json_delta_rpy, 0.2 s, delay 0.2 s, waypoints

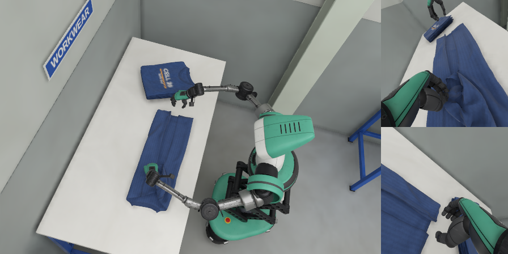R 639 -264 963, 0 0 -100, 100 -1 0, 41, tips 15 19 124, 21 75 125, 4 74 125, -12 75 122, -28 77 109. L 655 204 892, 0 0 -100, -35 94 0, 0, tips 16 -48 120, 20 -59 126, 4 -56 125, -13 -52 121, -27 -54 109. Base. Camera 477 905 2623, 3 -53 -85, -96 -24 12

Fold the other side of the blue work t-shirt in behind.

{"right": {"position": {"x": 0.3, "y": -0.6, "z": -0.6}, "grip": 0.43, "thumb": {"thumb_x": -0.1, "thumb_y": 0.1, "thumb_z": 0.0}, "index": {"index_x": 0.0, "index_y": 0.2, "index_z": 0.0}, "middle": {"middle_x": 0.0, "middle_y": 0.2, "middle_z": 0.1}, "ring": {"ring_x": -0.4, "ring_y": -0.5, "ring_z": 0.3}, "little": {"little_x": 0.1, "little_y": 0.1, "little_z": 0.0}}, "left": {"position": {"x": 15.4, "y": 5.1, "z": -6.2}, "thumb": {"thumb_x": 2.2, "thumb_y": -18.0, "thumb_z": -9.3}, "index": {"index_x": -0.6, "index_y": 18.0, "index_z": -7.2}, "middle": {"middle_x": 0.8, "middle_y": 6.3, "middle_z": -3.5}, "ring": {"ring_x": 0.0, "ring_y": -0.5, "ring_z": 0.0}, "little": {"little_x": 0.2, "little_y": -0.9, "little_z": 0.0}}, "base": {"forward": 0.7, "left": -0.2, "turn_left": 0.0}}
